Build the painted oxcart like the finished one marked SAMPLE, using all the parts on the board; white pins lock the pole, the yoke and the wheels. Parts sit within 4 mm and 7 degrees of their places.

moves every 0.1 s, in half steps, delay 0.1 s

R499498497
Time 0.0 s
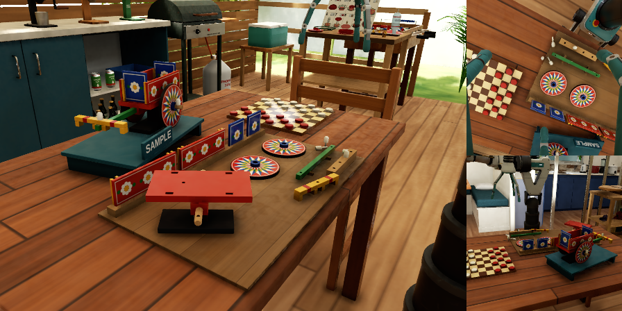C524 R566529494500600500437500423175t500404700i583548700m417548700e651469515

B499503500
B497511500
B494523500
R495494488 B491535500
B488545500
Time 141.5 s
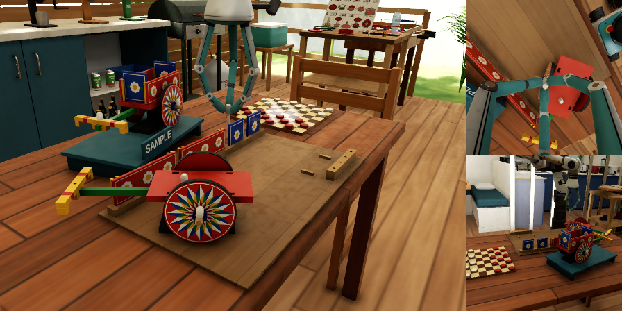C524 R498549418500600500484500401007t500491699i510505699m492505699e582459448

hold
hold
hold
hold
hold
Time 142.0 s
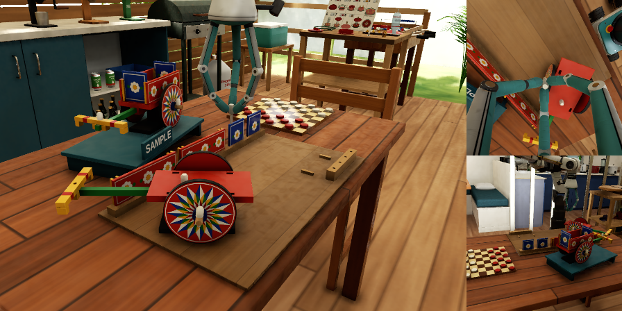C524 R499549419500600500484500401007t500491699i510505699m492505699e581458448

hold
hold
R490498494500498500500
R475498488500494500500
R451502481500482500500
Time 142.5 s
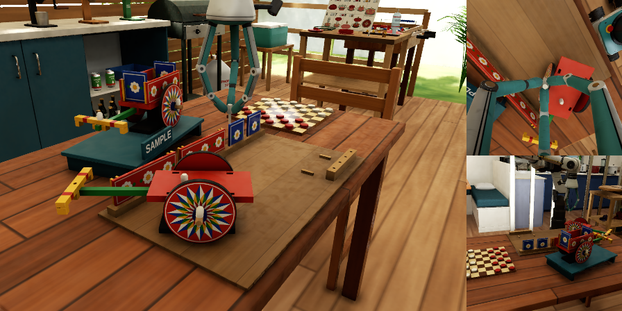C524 R497549418500600500485500401007t500491699i510505699m492505699e579459448

R432504475500468500500
R410510469500448500500
R396514464499430502500
R387518460499418502500
R381520459499412502500
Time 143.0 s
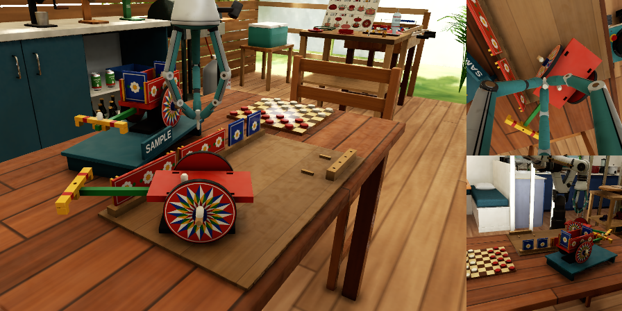C524 R479551413500600499522499403007t500491699i510505699m492505699e561462443

R379520458501410503500
R377520457500410504500e395530446
R379522458500410504500
R381526459500410504500
R382530460500412504500
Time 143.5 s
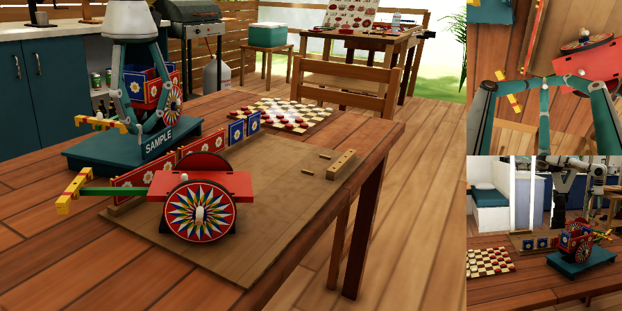C524 R454556405500600498576499435007t500491699i510505699m492505699e538468431

R388534461501414503500
R403538465501426503500
R418542469501440503500
R443540479501460503500
R465534485501478503500t501508498i487492494m509495496
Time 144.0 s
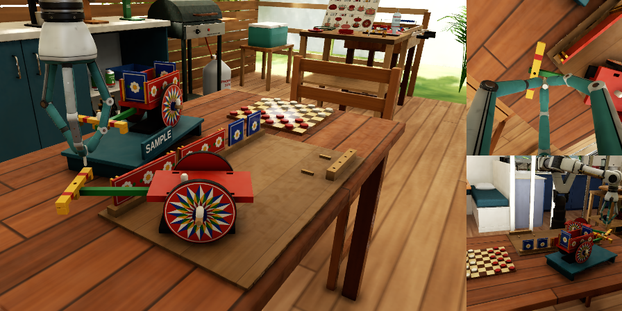C524 R434565398501600498598499479007t500491699i510505699m492505699e521478416

R484522491501490503500
hold
R499502497t501508497i489492495
hold
hold
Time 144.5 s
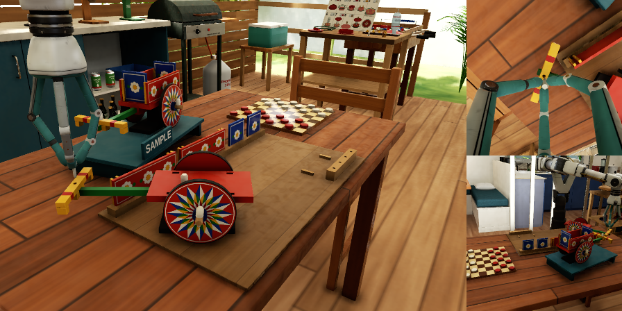C524 R432568397500600498599500484007t500490699i510505699m492505699e519481415

hold
R500502496501500498500
R499506495
R499510495504500498500
R498510496
R499510497
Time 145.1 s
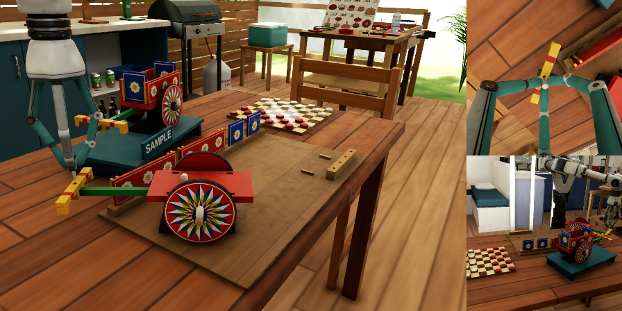C524 R432569397501600499599499484007t500490699i510505699m492505699e518481413

R499510497
R500508496
R502508497
R502508497
R502510497
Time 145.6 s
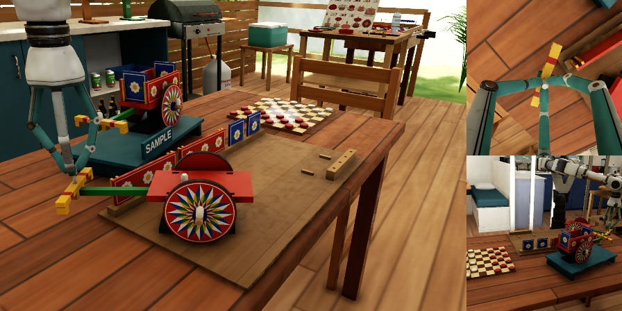C524 R432572397501600500599499484007t500490699i510505699m492505699e518483413

R501510498
R502512497
R502512497
R502514497
R501510498
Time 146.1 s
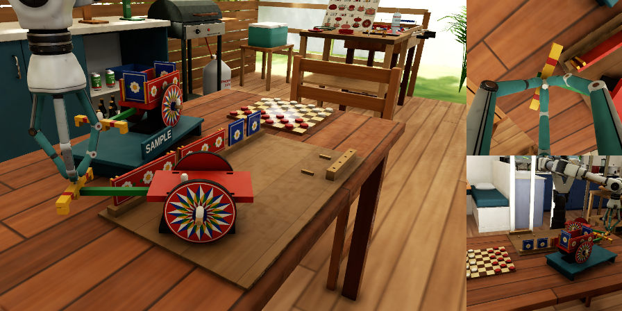C524 R432574397501600500599499484007t500490699i510505699m492505699e518484413

hold
hold
hold
Rt501507498i490493496m507495497
Rt500503499i496497498m503498499
Rt500499500i501500500m500501500
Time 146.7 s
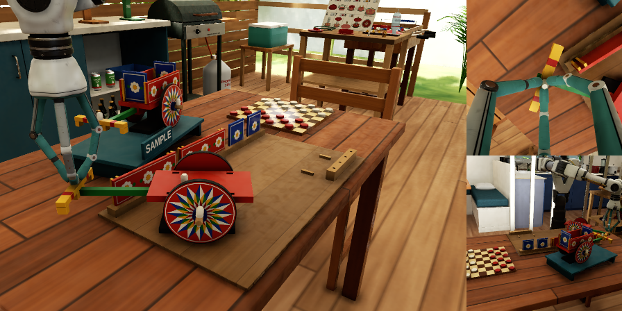C524 R432575397501600500599499484008t500490699i510505699m491505699e518485413

Rt500499500i501501500m499501500
Rt500498500i501501500m498501500
Rt500498500i501501500m498501500
Rt500497500i503501500m497502500
Rt500497500i502501500m497502500
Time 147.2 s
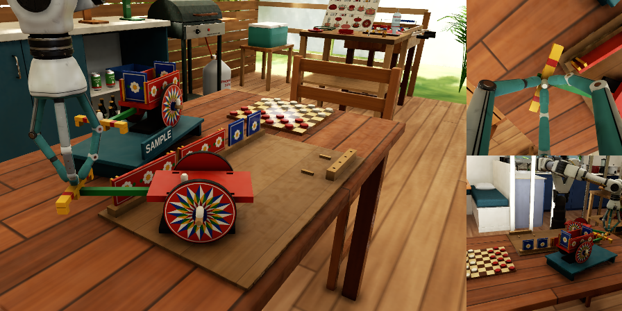C524 R432575397501600500599499484015t500486699i513507699m488507699e518485413

Rt500497500i501501500
Rm498501500
Ri500501500
R502488497
R501476498t500498500i502502500m498501500
R511466509500504500500t500497500i503502500
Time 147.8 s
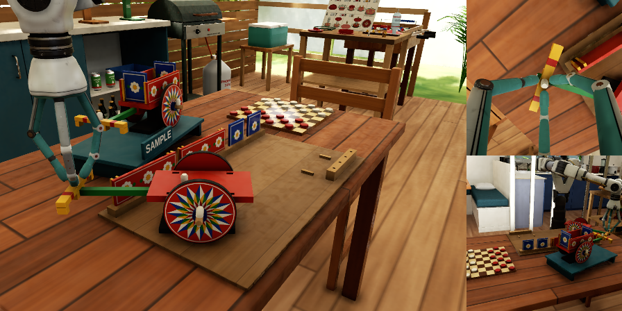C524 R432574397501600500599499484021t500483699i515508699m485509699e518484413

R526464522500512500500
R548468546500526500500
R569474565500542500500
R587480582500556500500
R595486591502562501500
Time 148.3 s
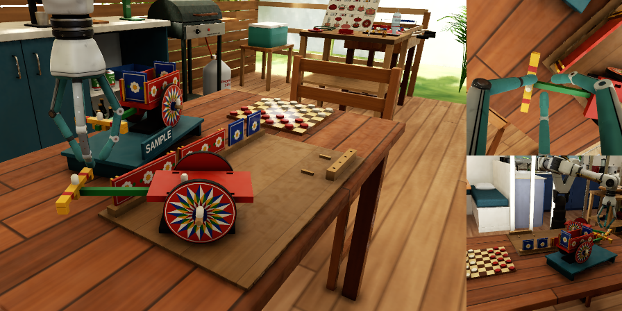C524 R442568407500600500593500464026t500481699i517510699m484509699e528479424

R592500589502550501500
R584516578500532500500e576496560
R560528555
R535530532
R516524512
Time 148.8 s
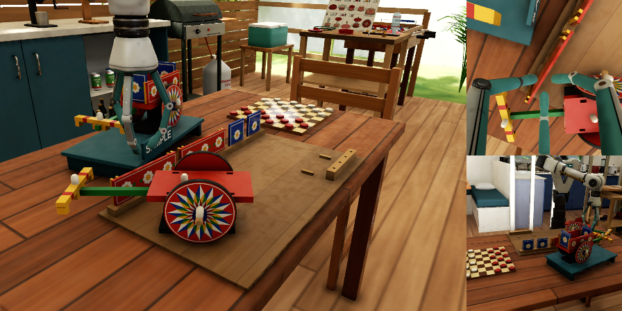C524 R456571422499600500582500443026t500481699i517510699m484509699e542477436

hold
hold
hold
R501510498
R502524497
